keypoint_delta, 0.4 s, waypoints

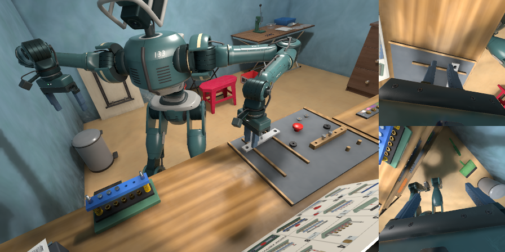R -493 313 606, 0 100 0, -98 0 20, 110. L 165 484 508, 0 100 -1, -44 1 90, 27. Base. Camera 623, -8 60 80, 99 13 0

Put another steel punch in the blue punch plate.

R500500500500500500500500500 L648512541501500501500500501 B500500500
